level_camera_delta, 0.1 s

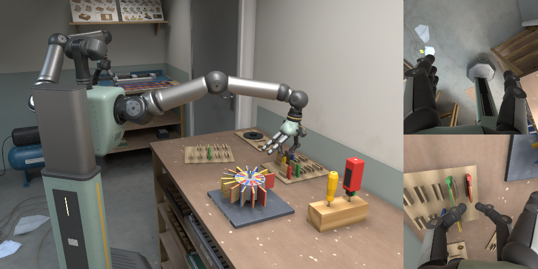R 356 566 1280, -15 99 -5, -92 -15 -35, 16, tips 0 -17 145, 23 103 129, 0 16 147, -23 103 129. L -594 400 1976, 0 100 1, 97 0 -25, 126, tips 0 76 145, 23 -74 147, 0 -74 147, -23 -74 147. Base. Camera 678, 0 35 94, 100 1 0

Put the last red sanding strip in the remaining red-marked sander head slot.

R497516498500499500499t500499500i500501499m500500500r500501499 L500500500 B500500500
